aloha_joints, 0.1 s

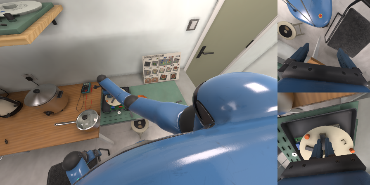R joints -21 45 47 0 -92 127, 639 -2 885, 0 0 -100, 96 -28 0, 14. L joints 13 -34 137 0 -103 -2, 220 248 861, 0 0 -100, -20 98 0, 94. Torso joints 705. Base. Camera 93 -33 1620, 51 -26 -82, -45 -89 0
[0.230, -0.596, 2.395, 0.002, -1.802, -0.030, 1.00, -0.364, 0.780, 0.816, 0.001, -1.601, 2.221, 0.15, 0.705, 0.000, 0.000, 0.000]

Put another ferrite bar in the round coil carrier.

[0.229, -0.594, 2.395, 0.002, -1.805, -0.030, 1.00, -0.363, 0.786, 0.799, -0.001, -1.589, 2.220, 0.00, 0.705, 0.000, 0.000, 0.000]
